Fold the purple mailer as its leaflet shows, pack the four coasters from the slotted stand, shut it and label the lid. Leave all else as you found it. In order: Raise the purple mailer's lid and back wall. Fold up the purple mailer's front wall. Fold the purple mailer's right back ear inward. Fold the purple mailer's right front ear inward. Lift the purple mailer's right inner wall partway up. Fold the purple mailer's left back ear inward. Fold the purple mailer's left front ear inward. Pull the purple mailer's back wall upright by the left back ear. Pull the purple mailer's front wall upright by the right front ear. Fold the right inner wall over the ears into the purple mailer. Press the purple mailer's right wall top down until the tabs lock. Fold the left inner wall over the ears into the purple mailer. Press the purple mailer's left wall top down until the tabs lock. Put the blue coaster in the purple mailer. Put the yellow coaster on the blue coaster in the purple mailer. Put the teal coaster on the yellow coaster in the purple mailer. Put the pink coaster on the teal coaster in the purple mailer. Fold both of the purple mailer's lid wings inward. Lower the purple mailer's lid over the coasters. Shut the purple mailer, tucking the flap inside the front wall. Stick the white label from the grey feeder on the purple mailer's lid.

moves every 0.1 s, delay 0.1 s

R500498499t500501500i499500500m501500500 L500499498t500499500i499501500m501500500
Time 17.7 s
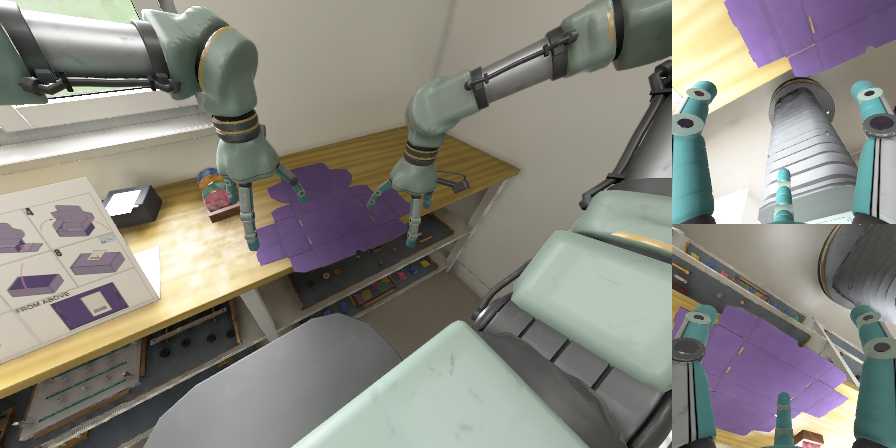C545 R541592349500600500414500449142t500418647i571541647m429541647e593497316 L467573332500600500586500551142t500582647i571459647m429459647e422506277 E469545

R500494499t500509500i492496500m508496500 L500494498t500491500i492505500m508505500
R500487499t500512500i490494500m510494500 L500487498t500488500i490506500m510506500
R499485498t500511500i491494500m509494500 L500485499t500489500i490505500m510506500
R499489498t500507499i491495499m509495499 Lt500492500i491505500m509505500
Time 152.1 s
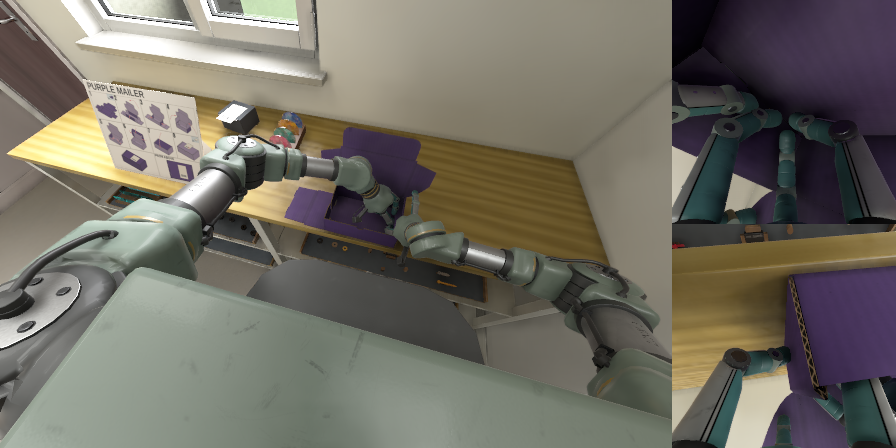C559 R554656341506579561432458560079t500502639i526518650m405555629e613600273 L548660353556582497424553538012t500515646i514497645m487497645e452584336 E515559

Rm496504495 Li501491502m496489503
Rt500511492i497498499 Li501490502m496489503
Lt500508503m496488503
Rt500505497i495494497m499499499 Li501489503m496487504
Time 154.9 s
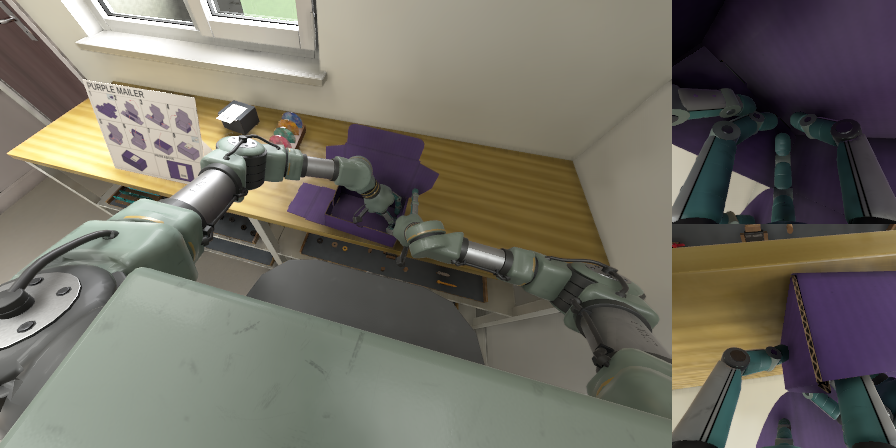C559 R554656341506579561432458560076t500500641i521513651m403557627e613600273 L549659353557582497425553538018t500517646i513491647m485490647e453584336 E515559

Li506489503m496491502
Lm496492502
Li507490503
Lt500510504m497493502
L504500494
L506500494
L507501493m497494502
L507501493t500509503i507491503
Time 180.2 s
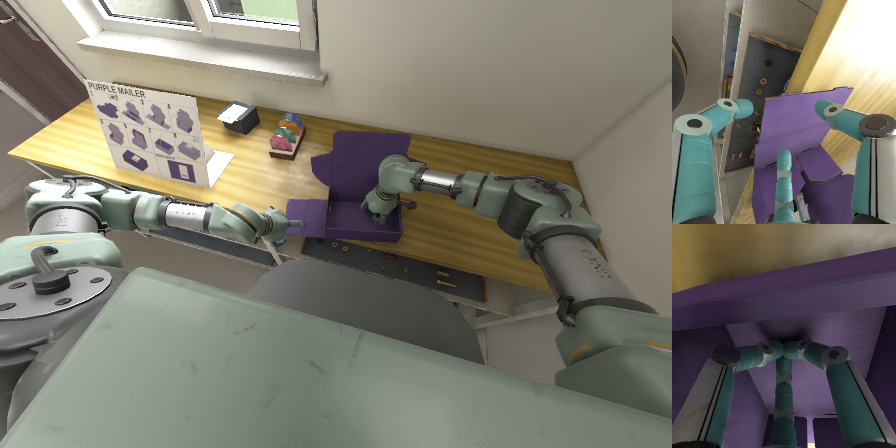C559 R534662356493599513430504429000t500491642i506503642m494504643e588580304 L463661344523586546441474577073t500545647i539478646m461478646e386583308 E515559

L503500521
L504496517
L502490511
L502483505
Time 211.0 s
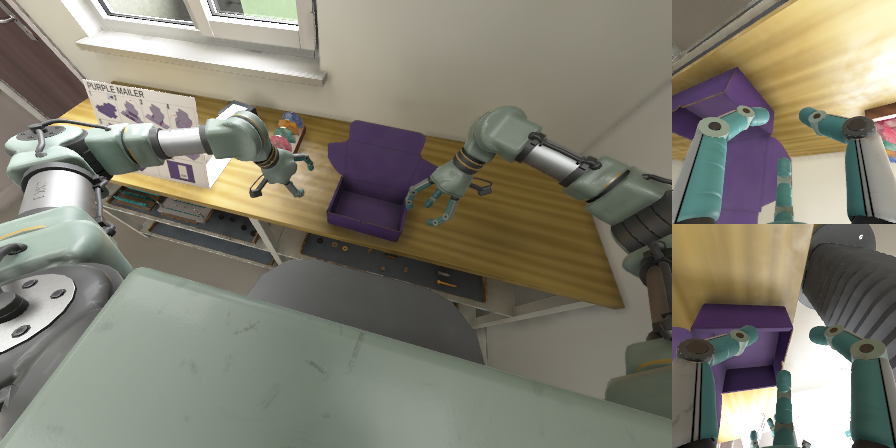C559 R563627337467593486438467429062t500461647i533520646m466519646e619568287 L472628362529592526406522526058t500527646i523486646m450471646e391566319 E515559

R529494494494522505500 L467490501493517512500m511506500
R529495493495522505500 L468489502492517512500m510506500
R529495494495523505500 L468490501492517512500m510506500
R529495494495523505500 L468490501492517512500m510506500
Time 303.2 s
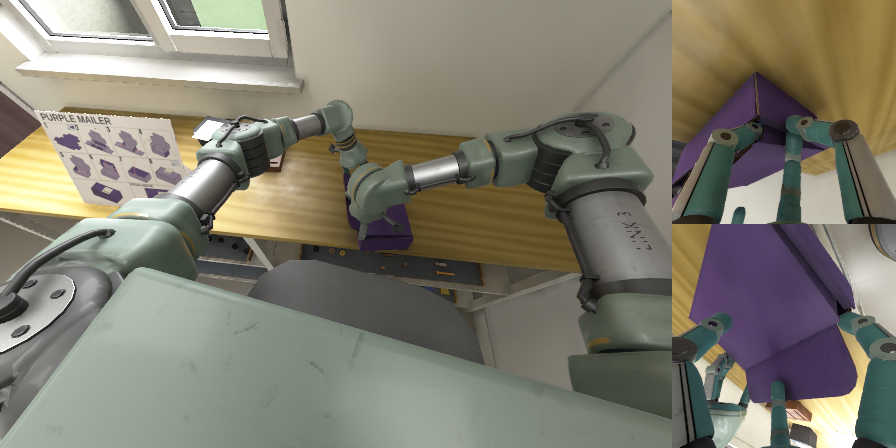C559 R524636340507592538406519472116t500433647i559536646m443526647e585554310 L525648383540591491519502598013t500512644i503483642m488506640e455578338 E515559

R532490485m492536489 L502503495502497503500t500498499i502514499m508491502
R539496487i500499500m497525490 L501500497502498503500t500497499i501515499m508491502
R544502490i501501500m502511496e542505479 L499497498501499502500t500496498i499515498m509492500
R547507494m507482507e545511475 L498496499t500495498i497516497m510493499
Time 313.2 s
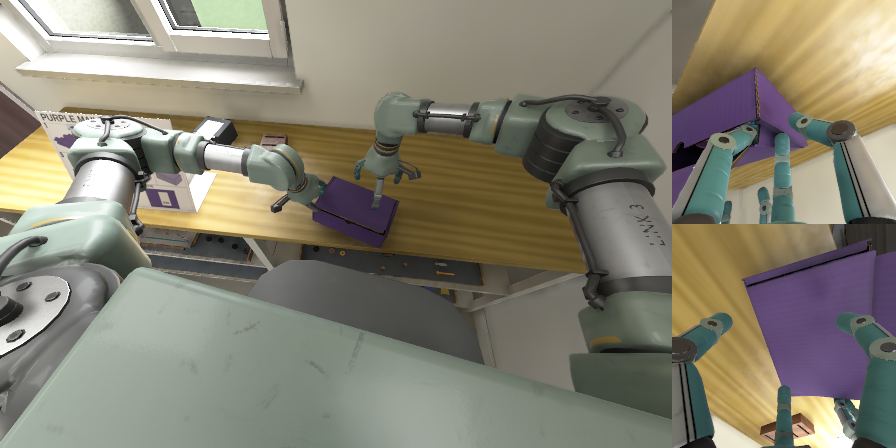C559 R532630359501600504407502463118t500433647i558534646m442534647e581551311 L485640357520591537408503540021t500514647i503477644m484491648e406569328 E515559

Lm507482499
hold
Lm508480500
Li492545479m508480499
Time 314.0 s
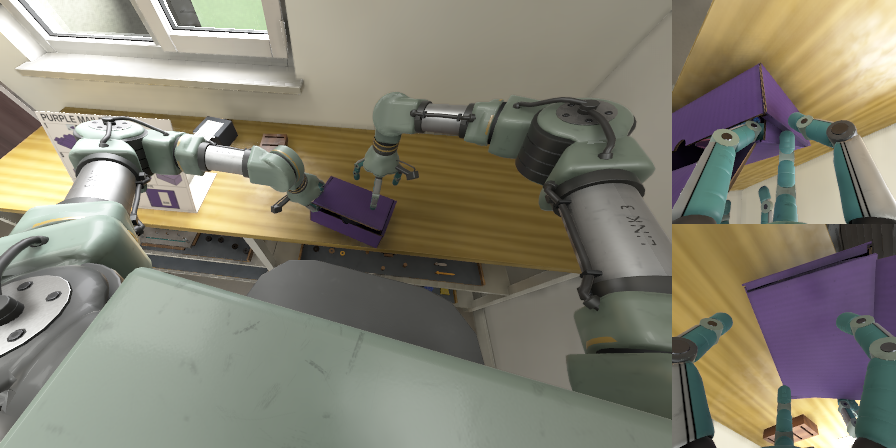C559 R530633360499600498405498470118t500433647i558534646m442534647e577554312 L484642358519591537408503539016t500514647i505482645m485496647e405570328 E515559

R484519509489514503500 L494512501i492543480m509476499
R484520509488514503500 Lm510476499
R487519506490512503500 Lm510475499
R492517503494508502500 L500501498i492543481m510475498
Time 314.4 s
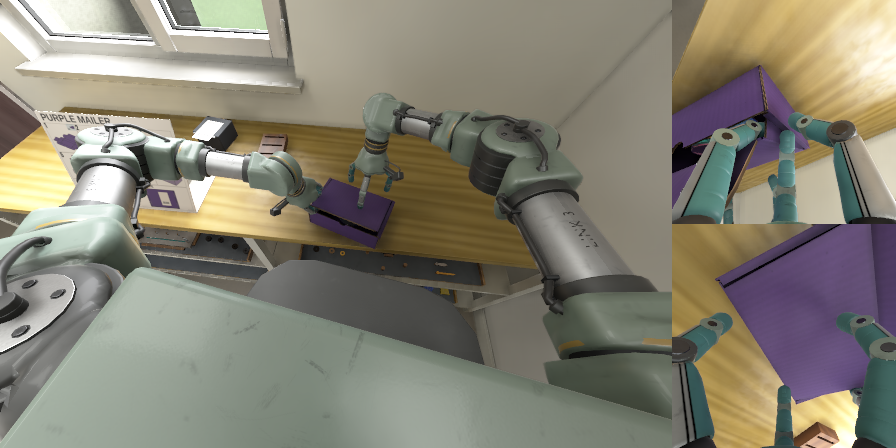C559 R524640363494599484401492486118t500433647i558534646m442534647e562563313 L483645358519591538408503539015t500514647i505482645m486496647e405572327 E515559

R498515500 Lm511474498
R500513499
R501511498 Lm511473498
R501507497 Li493543481m512472498
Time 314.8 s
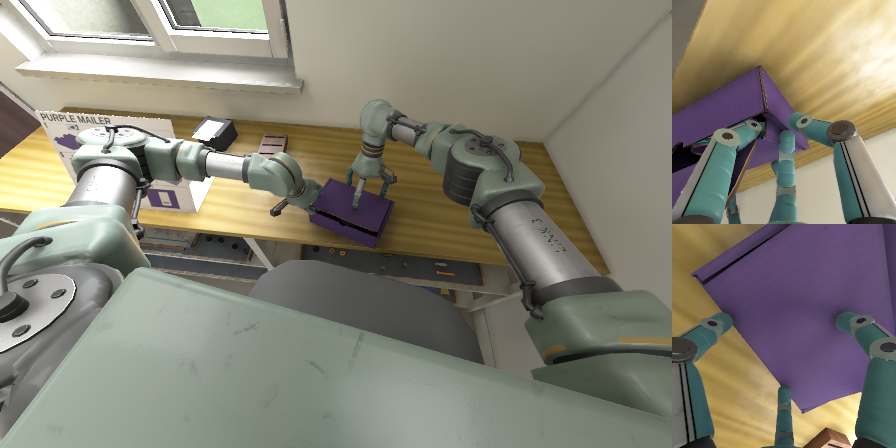C559 R523644364492598483401490490118t500433647i559534646m443534646e558567313 L483646358519591538408503539015t500514647i505482645m486496646e405572327 E515559

hold
Ri498500501m497499501 Li493542482m512471498
Lm512470497
Rm496499501
Ri497499501 Lm513469497
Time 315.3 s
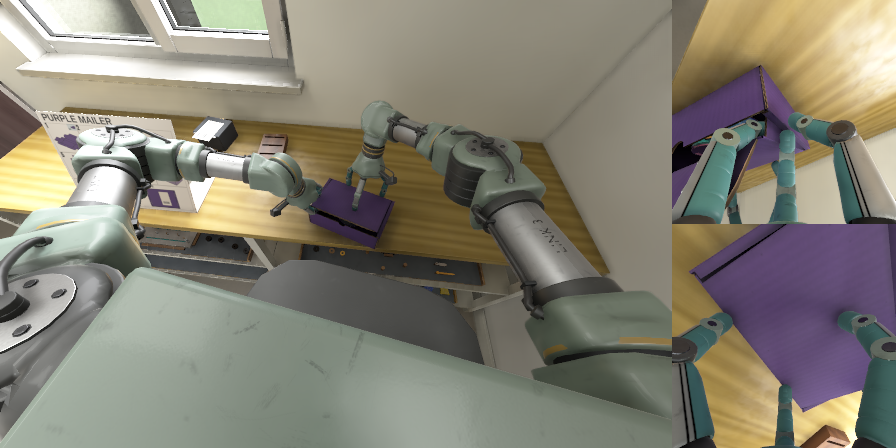C559 R523644365491598484401489490118t500433647i560534646m444534647e559567314 L483646358519590538408503539015t500514647i505482645m486496646e405573327 E515559

Rm495499500 Li493542482
Ri496499501m494499500 L502499500
hold
Rm493499500 Lm512468497
Ri496499501 Li493541482m512468497
Rm493499500
Ri496499501m493499500 Li494541483
Ri495499501m492499500 Lt500503500i496540483m508466497
L500499499t500512500i504536486m500461497
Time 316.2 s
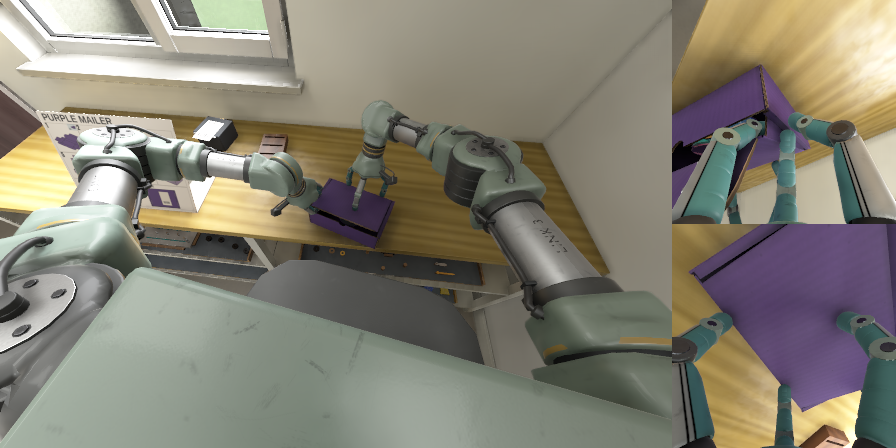C559 R523644365491598484401489489117t500433647i559534647m443533647e559567314 L483646359519591538408503539015t500515647i506483645m487497646e405572328 E515559

L499498498t500519500i514531489m489456496
Rm494499499 L498497498t500516500i518529490m485454496
L497496496i520528492m483453497
Rm500500499 L496495495i520529493m479454499
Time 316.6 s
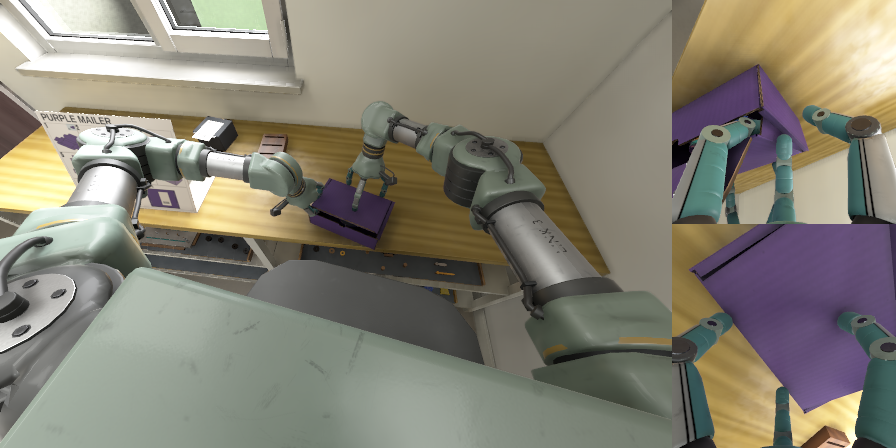C559 R523645364491598482401489489123t500433647i561535646m436532646e558567313 L482646358518591538408502538035t500533647i513478642m487490639e405572327 E515559

R501502496t500503500i493497501m505501501 L496494494i520530495m475455501
Rt500507501i489494502m510498502 L497495494i519531495m474456500
Rt500507501i488493502m511496502 L496496494i516532496m476461500
Rt500497500i501498501m501501500 L494496498i513521495m499515504
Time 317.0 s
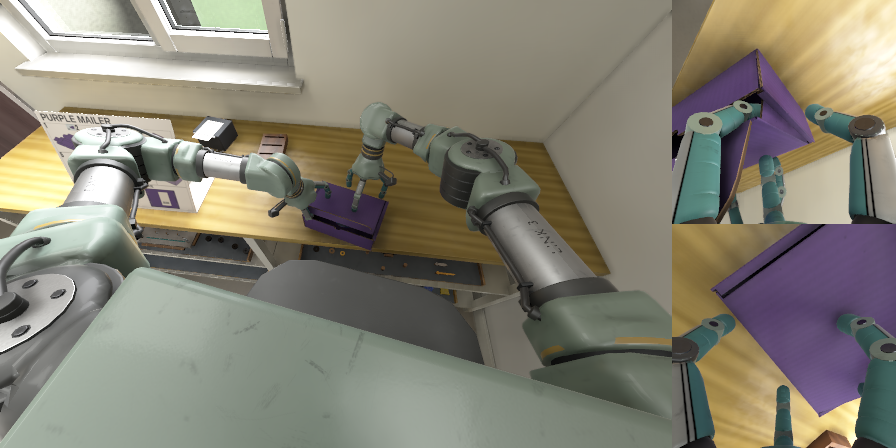C559 R523645364492598482401490490111t500439647i555534647m445531648e557568313 L481645357519591538408503539070t500534647i530495641m459450642e403572326 E515559

Rt500494499i503499500 L494496499i509514498m511528505
Ri504499500 L494497499i508511499m512529503
Rm498501499 L495497498i505504501m507517500
Ri501497500 L492497498i505502502m503508500
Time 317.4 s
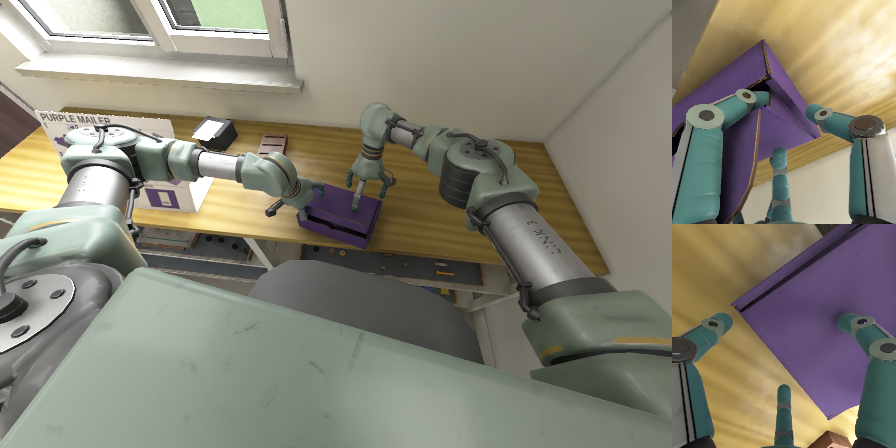C559 R523646364492598482401490490119t500433647i559535646m442534647e557568313 L480644356519591538408503540055t500534647i536501642m469479647e402571325 E515559

L488496499i504500502m501504500
L485496500i503498502
L485496500i501496502
Ri499497501 L489497501i500496502
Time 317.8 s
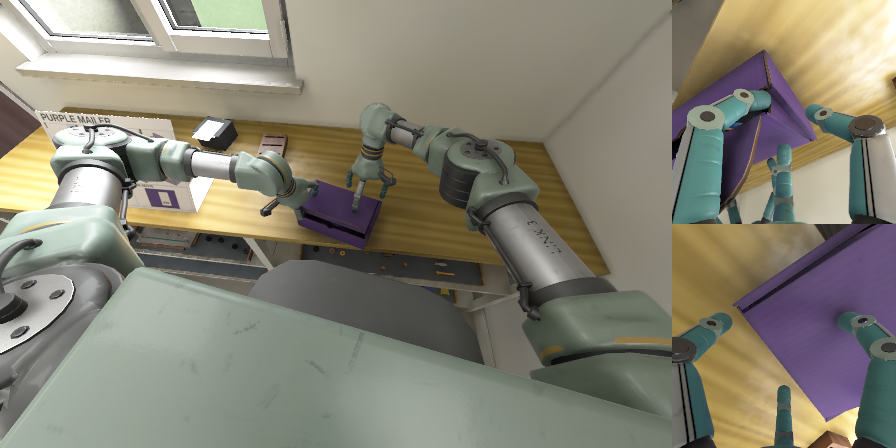C559 R523646364492598482401490490119t500433647i559534646m442534647e557568313 L476643356518591537408502540055t500534647i537496645m469483647e399570324 E515559

Li500497501
Li500499500
Ri499496501 Li500499500
Ri498496501 Li499499500
R501499498 Li498498500
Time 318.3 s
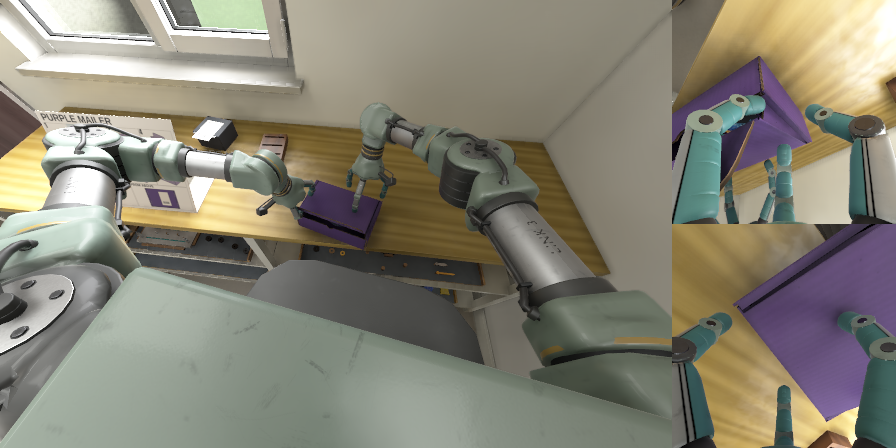C559 R523646364492598482401490490119t500433646i559534647m442534647e557568313 L474643357518591537408502540055t500534647i536490647m469483647e398569323 E515559

R498494499 L499497498505500498500i497498500
R493489500503499499500 L497496496510500496500i497497500
R487486499506499498500i498497500 L496494493512500495500i497497500
R482485497509499496500i499501500 L496493493511500495500i498499500
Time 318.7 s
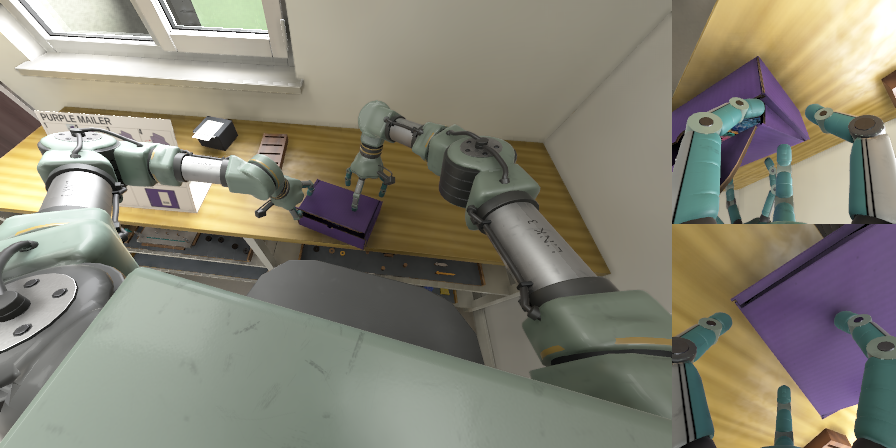C559 R521643364493599484401491489117t500433646i558531647m442534647e558566313 L473642356521587545408502540053t500534647i532486647m469483647e394571319 E515559

R480486495510499496500i500502499 L497492494510500496500i498498500
R480488494510499496500 L497492494509500496500i498497500
R487491495508499497500i501502500 L494492491507500497500
R493495497i501501500 L489493488
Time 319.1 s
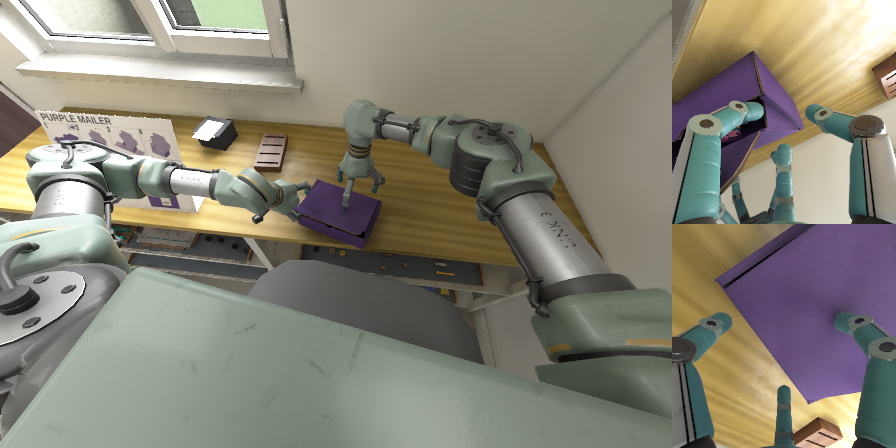C559 R514640363498600496401498487118t500433647i558533647m442534647e559560314 L472640354525580554408502540053t500534647i530483647m469483647e390573315 E515559

L481494494499500500500
L474495503496500502500
L469496511494500503500
L468497513494500503500
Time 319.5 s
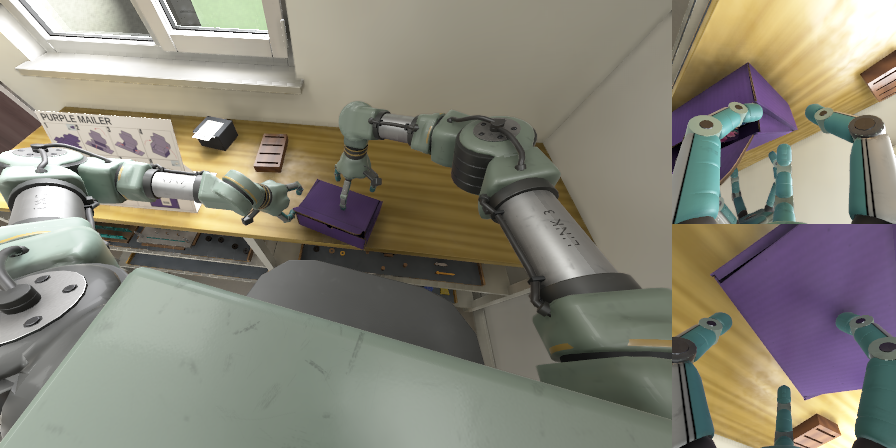C559 R514639364499600497401499487118t500433647i558533647m442534647e559560314 L464638355524582552408502540053t500534647i530483647m469483647e384569311 E515559

L477497509
L488497504498500501500
L497498500
hold
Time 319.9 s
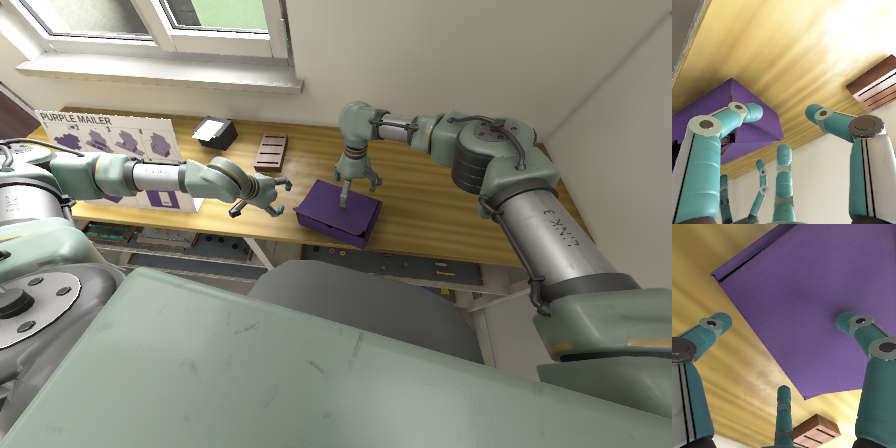C559 R514639364499600497401498487118t500433647i558533647m442534647e560560314 L458638357523584549408502540053t500534647i530483647m469483647e381565308 E515559

hold
hold
R490494490501501500500 L505499510499508501500t500496500i497502500m503502500
R479489482502501499500 L510500522499515502500t500488500i489506500m510506500
R472484475503501499500 L514500532499521503500t500488500m511506500
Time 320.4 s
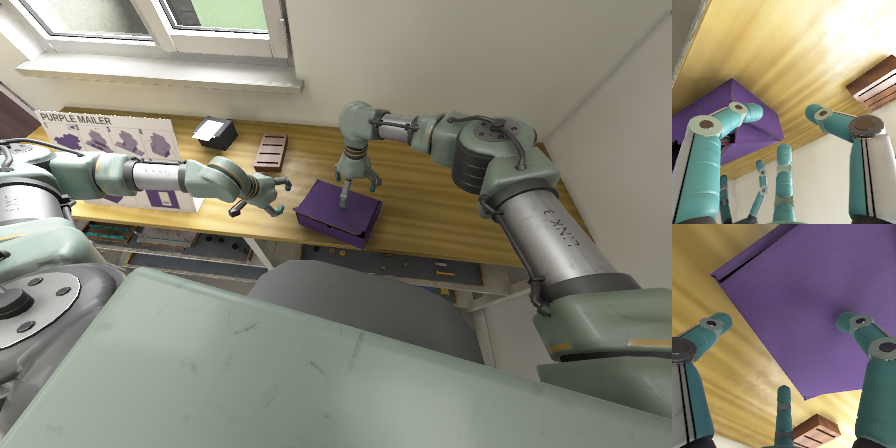C559 R512639362499600497401499488118t500433647i558533647m442534647e559558314 L458638359524585547410501544049t500532647i528484647m471484647e382565309 E515559

R472482473502501499500 L515500535499523503500t500487500i489506500m511506500
R476479472 L515499535499524503500t500494500i490506500m511506500
R480479472 L515499535499524503500t500494500i495503500m505503500
R487489477499500501500 L515499535499523504500t500496500i496502500m505503500
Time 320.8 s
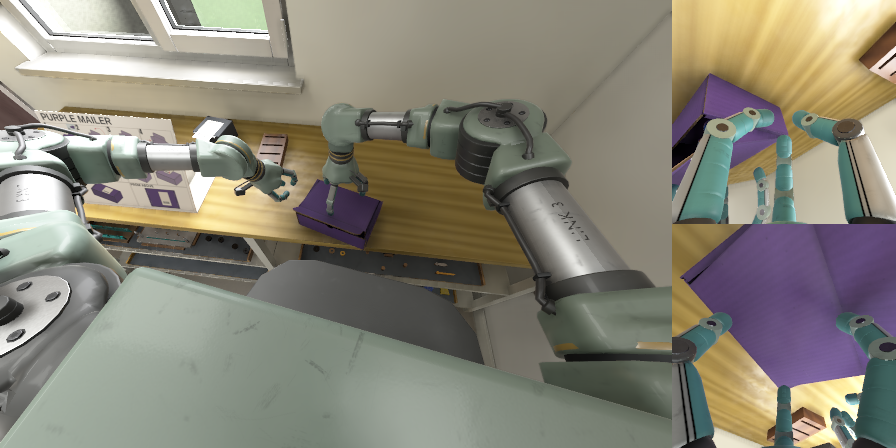C559 R503633353500600500401500489118t500433647i558533647m442534647e558551315 L464639371533587537425499567020t500518647i515491647m484491647e388563316 E515559

R493502484497500501500 L516499535500523504500t500495498i495503497m505503497
R497511490496500502500 L517499534500523504500t500499499i498501499m501501499
R498515492495500502500 L518500532500524503500m501500500
R498516492495500502500 L522500528499524503500t500501501i501499501m499499501
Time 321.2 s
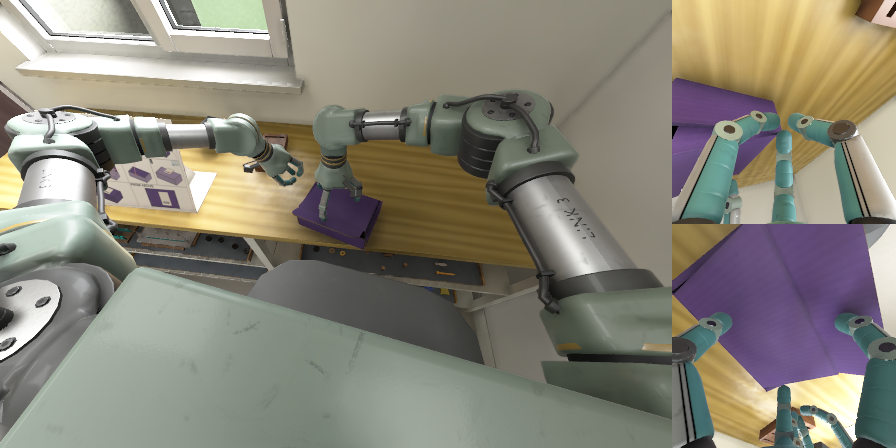C559 R500633348499600497401498489117t500433647i557533647m442534647e558553315 L469640383538589527446497584011t500514646i512493646m488493646e398562325 E515559

R498516492496500502500i502501500 L527501522499524503500
R498516492497500502500 L534502515499524503500
R498515493i503502500 L539503510499523503500
R498515492503500499500i504502499 L543503506499523503500
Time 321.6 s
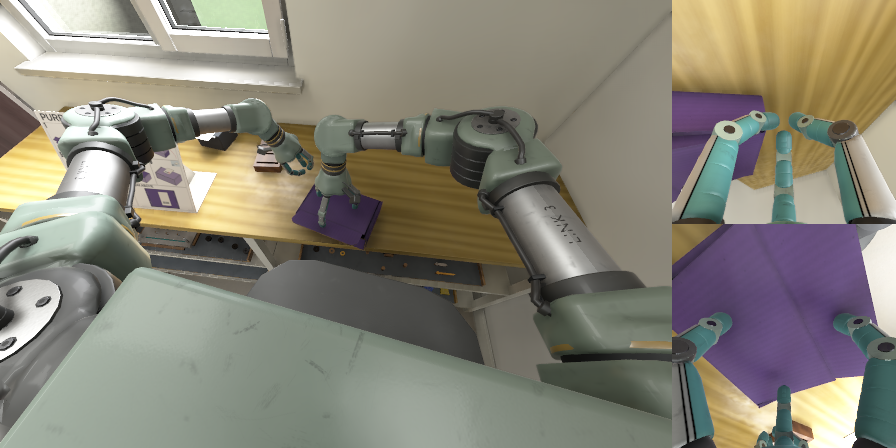C559 R499639346496600491401495489117t500433647i556532647m442534647e557558314 L478641391541590514472498596013t500515647i512493646m488493646e413566332 E515559

R497513490509500496500i504502499 L545503504500523504500
R497510489514500493500 L546503500500523504500
R497506490518500492500i503502500 L546503495500523503500
R498503492520500491500 L545504489499523503500
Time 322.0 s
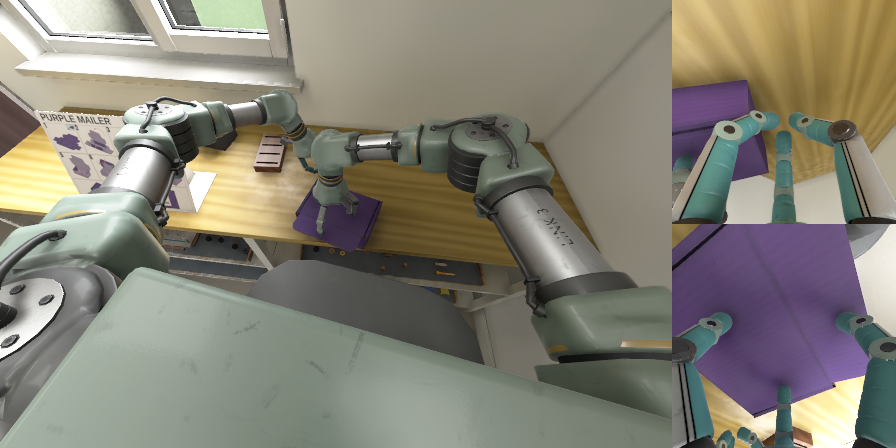C559 R498644344501600501401501489118t500433647i558534646m442534647e555557314 L493643392539592502500498600013t500515647i512493646m488493646e430569338 E515559

R498500493519500492500 L545504484499523503500
R499499496514500494500i501501500 L545504481499523504500
L543505479499522504500
R501499499 L529509481499516502500e535508501
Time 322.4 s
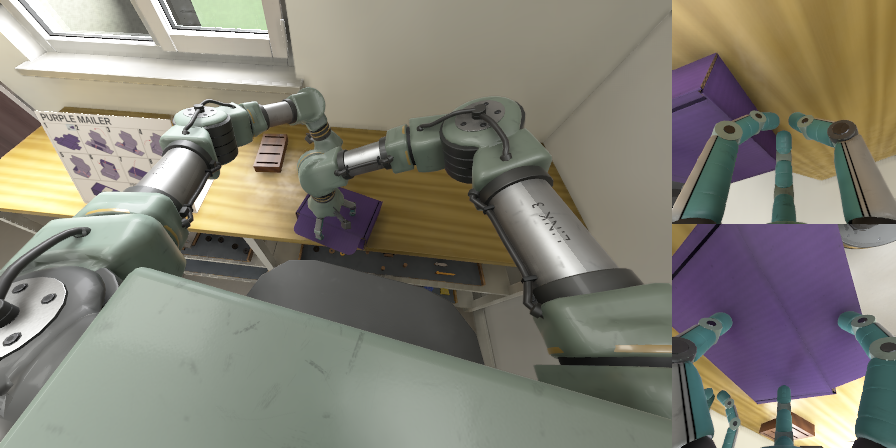C559 R497644343510597521401512490120t500433646i560534646m442534647e551553314 L509645387534593490528500596013t500515647i512493646m488493646e448572340 E515559

Ri499500500 L512514483500508501500
L499519486
Ri499499500 L494518488
Ri498499500 L496513491
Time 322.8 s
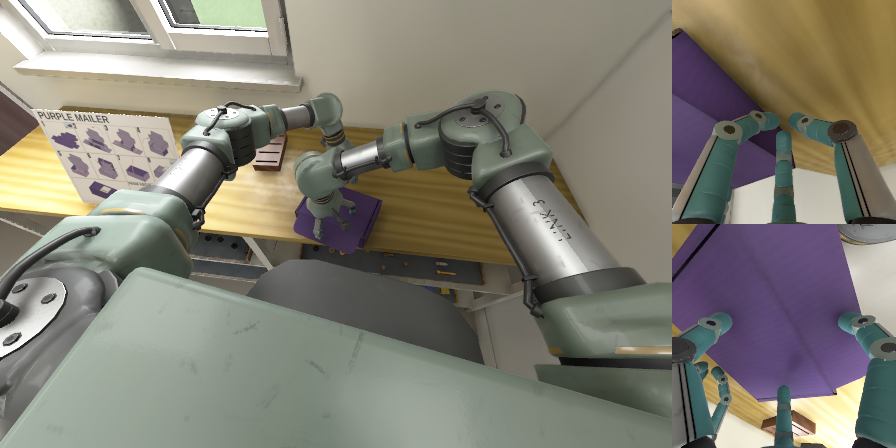C559 R497643342510597522401512490120t500433646i560535646m442534647e551551314 L513648382531594486538501593013t500515647i512493646m488493646e448573339 E515559

Ri498499500
Ri497499500
Ri497499501
Ri497498501
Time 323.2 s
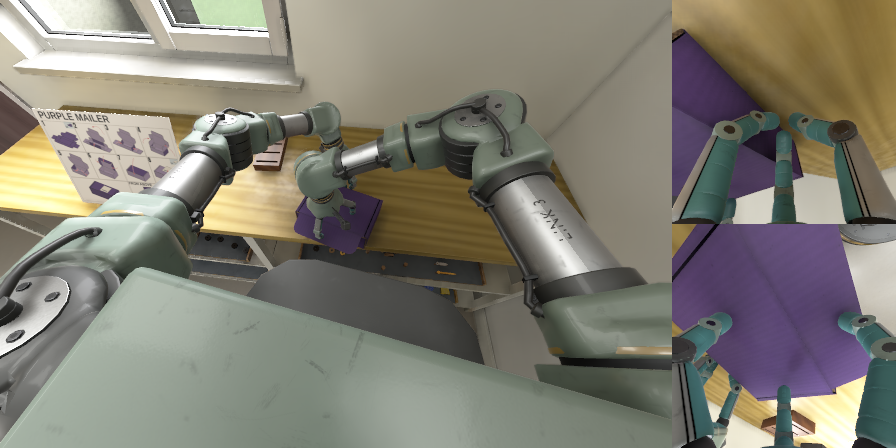C559 R497643343510597522401512490119t500433646i559535646m442534647e551552314 L513651380532594486538501593013t500515647i512493646m488493646e448574339 E515559

hold
hold
Ri497497501 L500498497
Ri496497501 L500498497
hold
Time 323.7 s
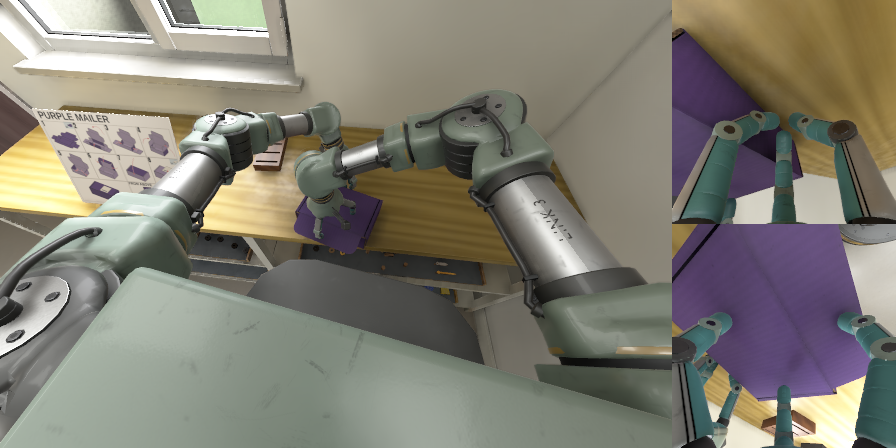C559 R497643343510597522401512490119t500433646i559534646m442534647e551552314 L513651380532594486537501593013t500515647i513493646m488493646e448574339 E515559

hold
R500498497507500498500e496504500
R499498495513499495500i496497501e494506499 L500498498
R498498493518499493500e488510499
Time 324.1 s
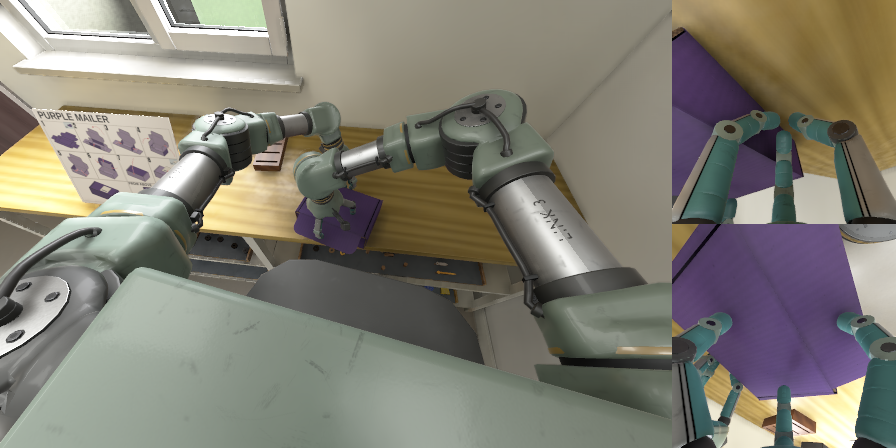C559 R497642342511596525401514491119t500433646i559534646m442534647e551552314 L512651380532594486538501593012t500515647i513494646m488493646e447574339 E515559

R498498493519499492500e486513498
R499501494520499491500e484517498
R500502497520500491500e483519497
R501504499520500491500e483524496
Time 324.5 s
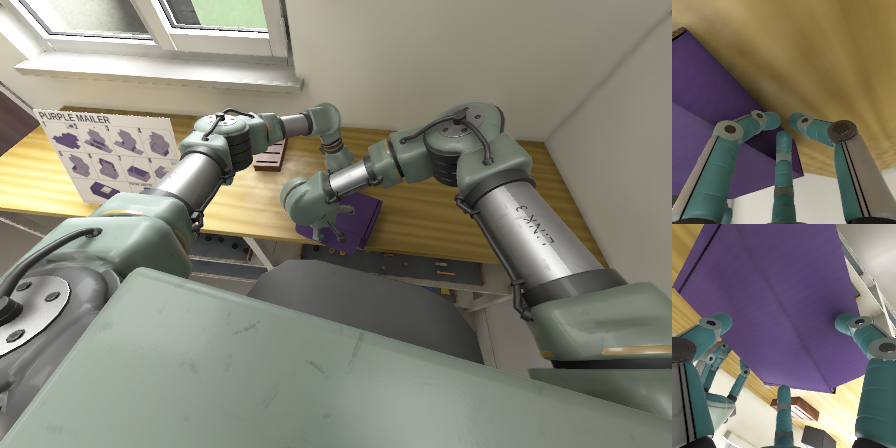C559 R497642341520586547404526495117t500433646i557534647m442534646e545556314 L512651380532594486538501593012t500515647i512494646m488493646e448574339 E515559

R501503501519500492500e485526495 L500498499
R503502505514498494500i499498501e496524496 L501498504500498500500
R507502509509496497500i499498501e508521498 L501499509500496500500i500498501
R510502515504495498500e517519499 L502499514500495500500
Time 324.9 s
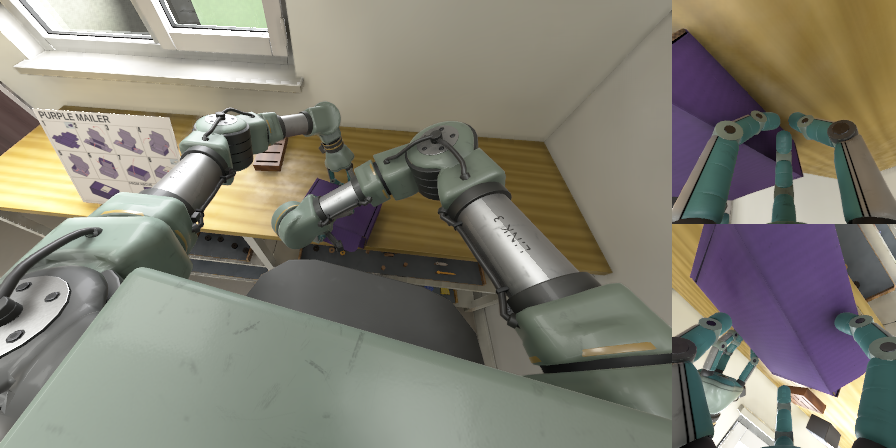C559 R497642342525576560405532498118t500433647i558533646m442534646e543562313 L513651381532594486537501593012t500515647i512493646m488493646e448575340 E515559

R513503518503495498500e520518499 L502499516500495500500i501500500
R512503517502495499500e519515499 L502499516500495500500i501500500
R511501515503495499500i497499502e519513499 L501499515500495500500
R510501515503495499500e519514498 L501498515501495500500
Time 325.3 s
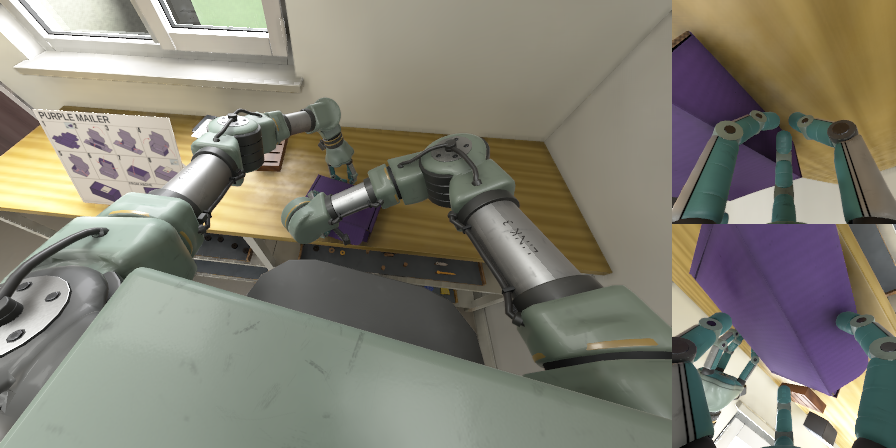C559 R500643348521576562406533492119t500433647i559534646m442534646e550567313 L513651388533594488530502595013t500515647i513493647m488493646e455575339 E515559

R509501514503495499500e517513498 L501498513501495500500
R508501511i496498501e513510498 L501498509
Li500499500
hold
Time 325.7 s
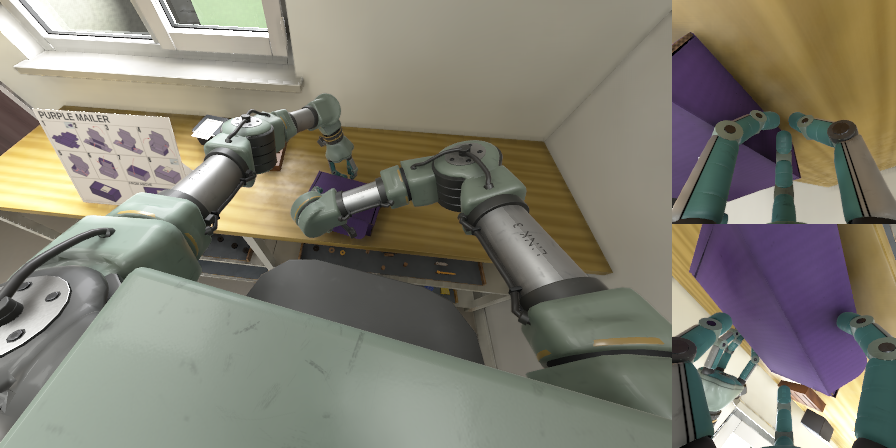C559 R502642351518575563406533488119t500433646i559534647m442534646e555570313 L513651392533594490526501597013t500515647i513493647m488493646e461575339 E515559

hold
hold
Ri496497501
R502501500t500495500i500500501m496502500
R500499494503501499500t500487500i508505501m489506500
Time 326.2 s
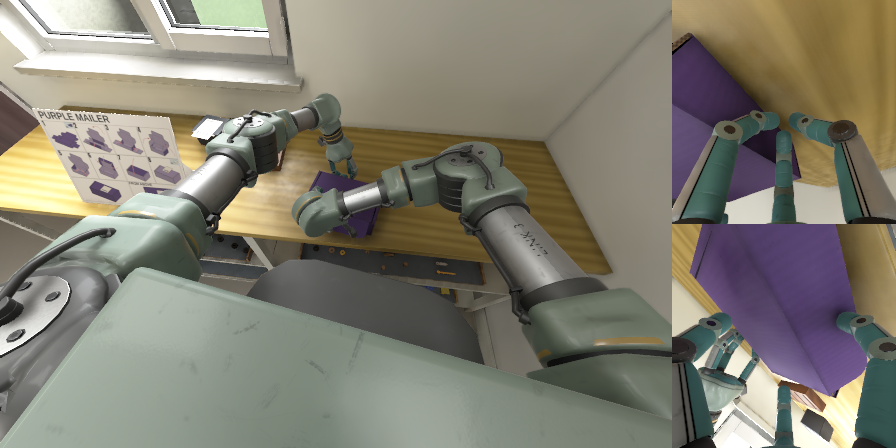C559 R502642351518575563406533488119t500433647i559534647m442534647e555570313 L513651392533594490526501597013t500515647i512493647m488493646e461575338 E515559

R498497486505503499500t500487500i512507501m488507500
R495494480i512506499
R493490477503502499500t500497500i508504498
R494487478i505503498
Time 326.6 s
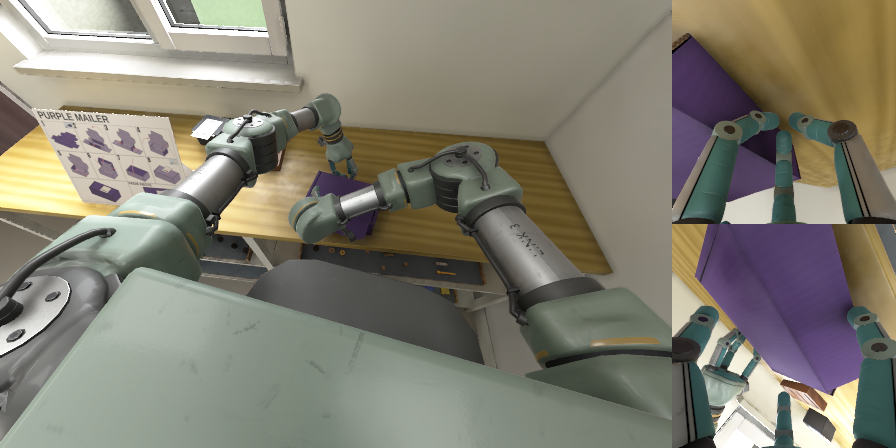C559 R501641347521573565406534491142t500419646i571541647m429541646e552569312 L513651392533594490526501597013t500515647i512492647m488493646e460575338 E515559

R494484480i501501499
R497480488497500501500i498499500
R500478496494500502500
R501482501494501502500
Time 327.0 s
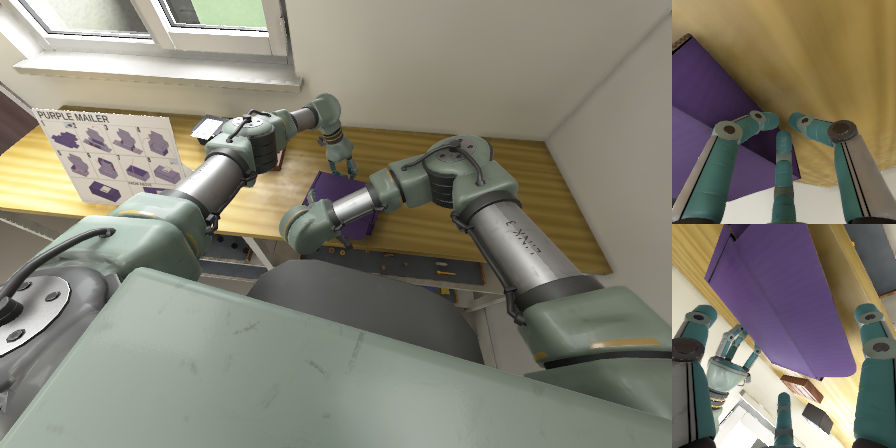C559 R499636342521573565406534491142t500418647i572542646m429541646e551564313 L513651392533594490526501597013t500515647i512492647m488493646e461575338 E515559

hold
hold
hold
hold
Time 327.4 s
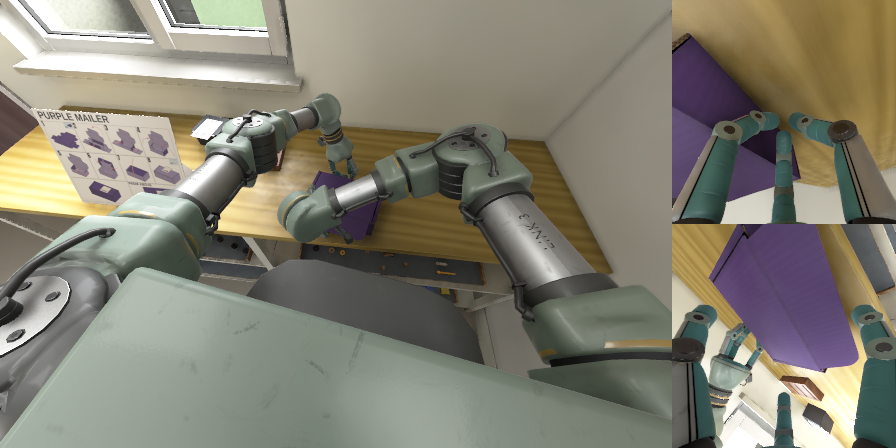C559 R499633342520577561406532491142t500418647i571541646m429541646e552563313 L513651392533594490526501597013t500515647i512492647m488493646e460575338 E515559

hold
hold
R503508502501500500500
R504517505502500500500
R505524507502500499500
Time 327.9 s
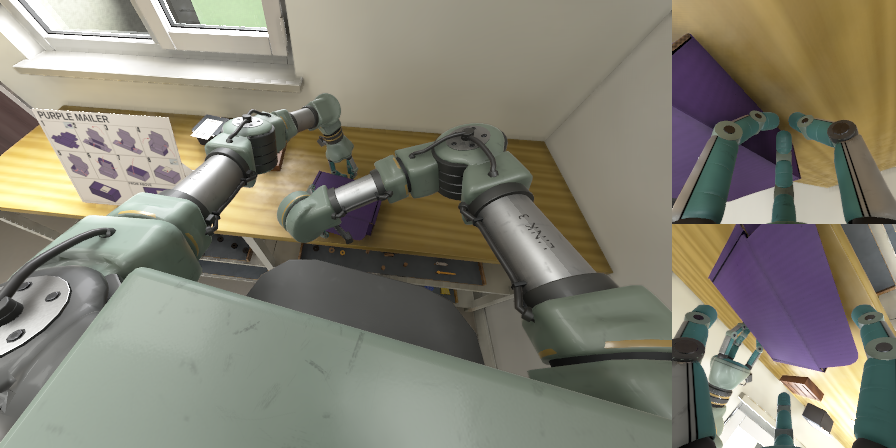C559 R499634343520576562406533491142t500418647i571541646m429541646e552565313 L513651392533594490526501597013t500515647i512492647m488493646e460575338 E515559

R505523509503500499500
R506516513501500500500
R507507517497500501500
R508495518491500503500
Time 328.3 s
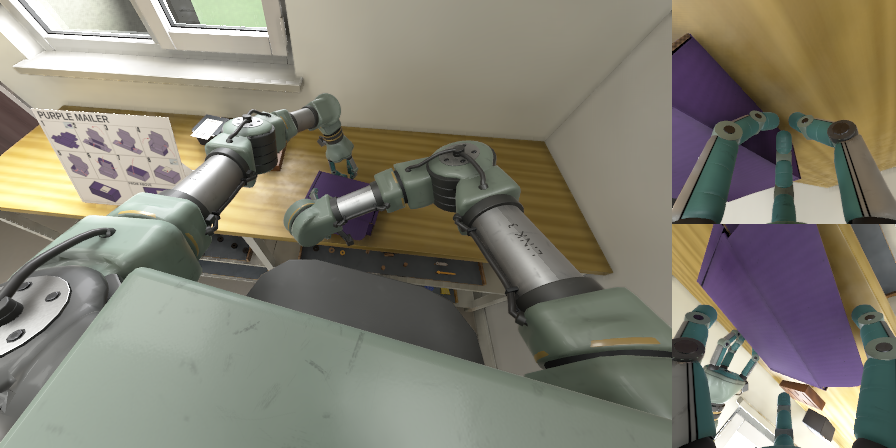C559 R501642347521575563406533492142t500418647i572541646m429541646e553570312 L513651392533594490526501597013t500515647i512492647m488493646e460575338 E515559

R507487516486500505500
R507481516483500506500i497498502
R507479517482500507500i494497503
R507481519484500506500i492496504
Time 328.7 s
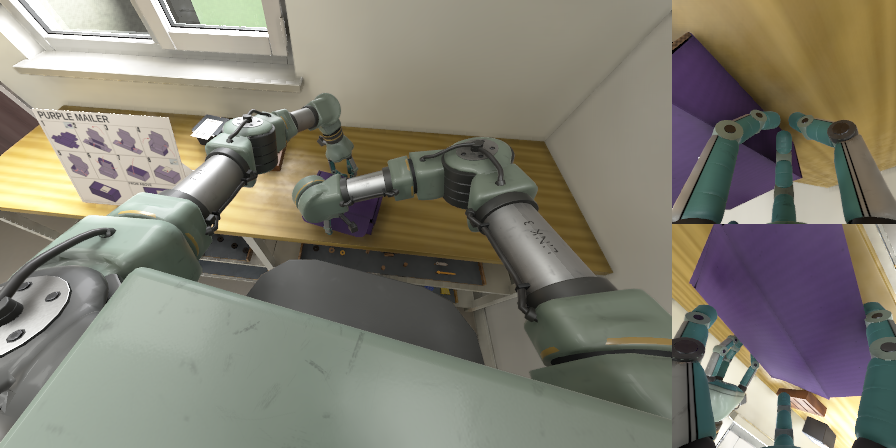C559 R503639352517586549405527487142t500418647i577544643m429541646e559566313 L513651392533594490526501596013t500515647i513494646m488493646e461575338 E515559

R508486521487500505500i490495505 Li499498500
R508491522i489495505 L500498496i499497500
R509493523499500501500i488494506
R509493523505500499500i487494506 Li499495501
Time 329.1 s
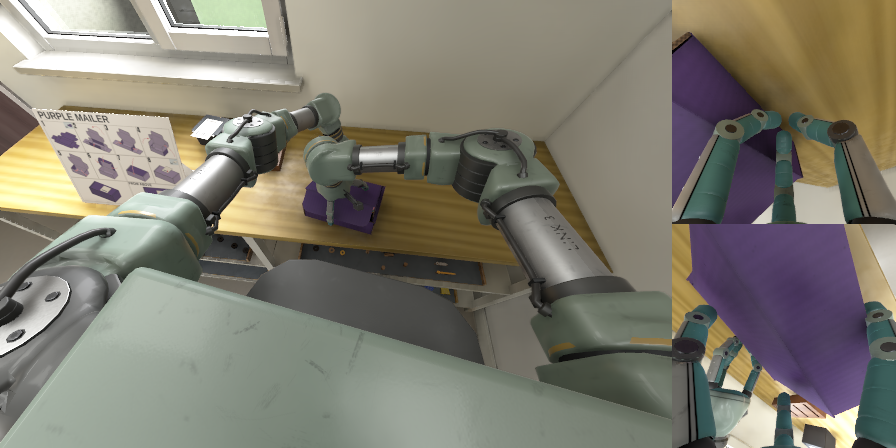C559 R504635357512593536403519483142t500418647i577544644m429541646e561564313 L513651392533594490526501596012t500515647i513496646m488493646e461575338 E515559

R509491522511500497500i487494506
R508490520516500495500i488495505 Li499495501
R508488518519501493500
R506487514521501493500 Li499495500
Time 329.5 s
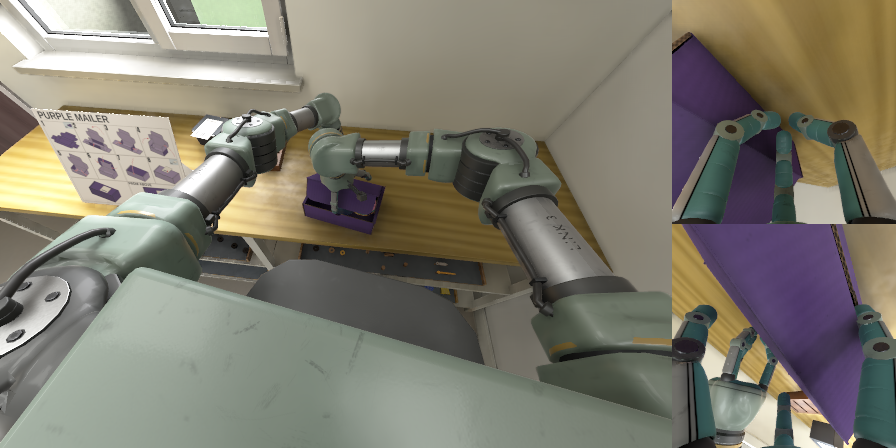C559 R507633365514589544404523484142t500418647i570540647m429541646e562564313 L513651392533594490527501596012t500515647i512494647m488493646e460575338 E515559

R505485511522500493500
R503489506516500495500i495498502
hold
R501496501i497499501
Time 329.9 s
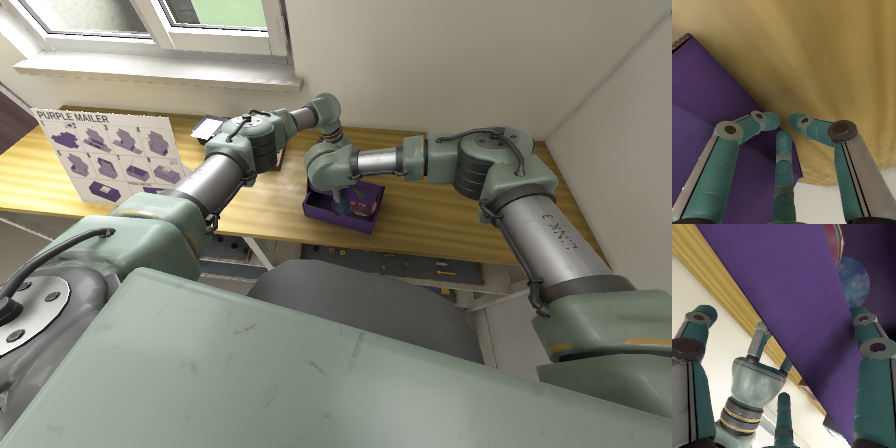C559 R509629370521574564406534491142t500418647i568539648m429541646e560563313 L513651392533594490527501596012t500515647i512493646m488493646e460575338 E515559

hold
Ri498500500
R500497498501500500500t500504500i500501500m504498500 Li500496501
R498495492504500499500t500512500i502501499m511494500
